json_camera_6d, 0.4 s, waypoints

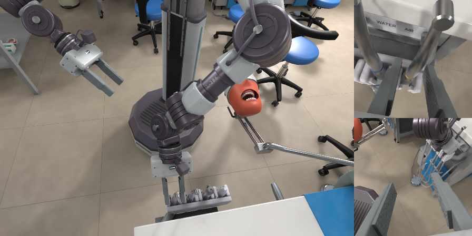R -175 -88 565, 68 64 36, -16 61 -78, 56. L -6 242 563, 9 99 14, -99 11 -14, 34. Camera 1364, 5 -57 -82
{"right": {"position": [-0.175, -0.088, 0.565], "rotation": [0.717, -0.474, -0.512, -0.157, 0.605, -0.780], "gripper": 0.056}, "left": {"position": [-0.006, 0.242, 0.563], "rotation": [0.149, 0.123, -0.981, -0.985, 0.106, -0.136], "gripper": 0.034}}

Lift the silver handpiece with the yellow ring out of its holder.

{"right": {"position": [-0.175, -0.088, 0.565], "rotation": [0.717, -0.474, -0.512, -0.157, 0.605, -0.780], "gripper": 0.056}, "left": {"position": [-0.006, 0.242, 0.563], "rotation": [0.148, 0.123, -0.981, -0.985, 0.105, -0.136], "gripper": 0.000}}
